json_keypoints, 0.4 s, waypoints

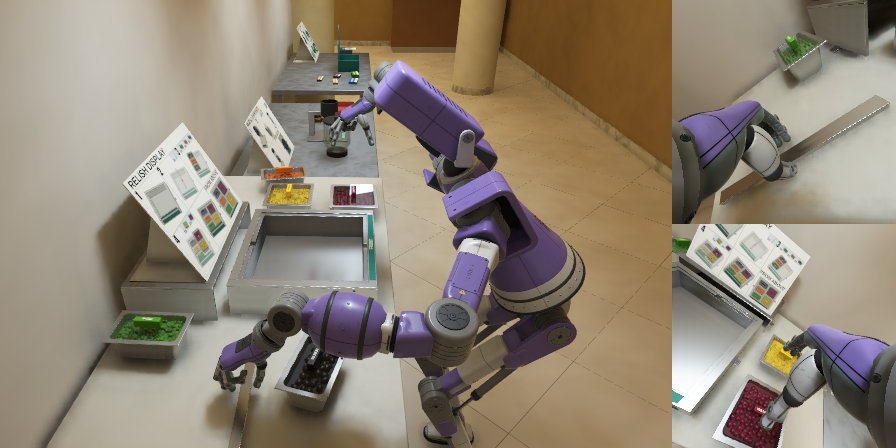R 379 -302 279, 0 0 -100, 100 0 0, 96, tips 15 -12 123, 24 105 124, 6 106 125, -10 40 66. L 590 442 30, 0 0 -100, -100 -5 0, 34, tips 15 -22 124, 24 -71 125, 6 -72 125, -10 -40 66. Base. Camera 369 1159 817, 4 -87 -49, -100 -4 0
{"right": {"points": [378.9, -302.4, 399.2, 320.9, -302.4, 279.2, 436.9, -302.4, 279.2], "thumb": [15.0, -12.3, 123.0], "index": [23.7, 105.4, 124.3], "middle": [6.1, 106.3, 125.3], "ring": [-10.2, 40.0, 66.3]}, "left": {"points": [590.0, 441.2, 149.9, 562.6, 440.3, 29.9, 616.5, 443.0, 29.8], "thumb": [15.1, -22.4, 124.4], "index": [23.7, -71.2, 125.5], "middle": [5.9, -71.6, 125.2], "ring": [-9.7, -40.4, 66.2]}, "base": [0.0, 0.0, 0.000]}

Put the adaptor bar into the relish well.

{"right": {"points": [378.9, -302.5, 399.1, 320.8, -302.5, 279.2, 436.8, -302.6, 279.1], "thumb": [14.9, -12.0, 123.1], "index": [23.1, 105.6, 124.3], "middle": [5.9, 106.3, 125.3], "ring": [-10.2, 39.9, 66.2]}, "left": {"points": [590.4, 441.4, 133.2, 562.9, 440.5, 13.3, 617.0, 443.2, 13.1], "thumb": [15.2, -22.3, 124.4], "index": [23.8, -70.5, 125.6], "middle": [5.8, -71.6, 125.2], "ring": [-9.7, -39.6, 66.3]}}
